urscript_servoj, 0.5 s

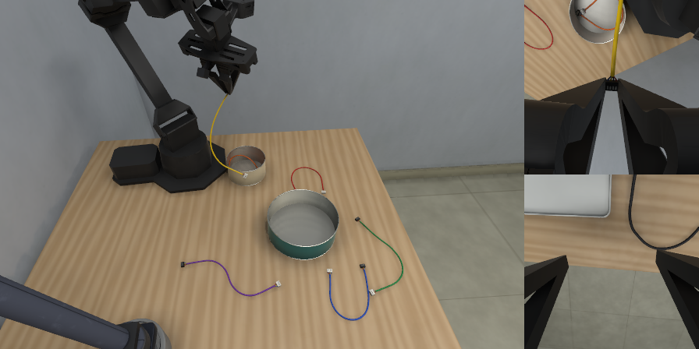R joints 2 -3 99 -3 86 -1, 395 -471 197, -3 -5 -100, -5 100 -5, 66. L joints 49 -39 119 -18 105 96, 193 412 255, 16 28 -95, -78 62 5, 9. Camera 193 -163 564, 8 70 -70, 99 -13 -2
servoj([0.0276, -0.0559, 1.7289, -0.0513, 1.5020, -0.0187]) # right
rq_move(0) # right
servoj([0.8551, -0.6800, 2.0856, -0.3201, 1.8373, 1.6750]) # left
rq_move(221) # left

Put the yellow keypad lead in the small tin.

servoj([0.6045, -0.8218, 2.1613, -0.4282, 1.8221, 1.5674]) # left
rq_move(255) # left
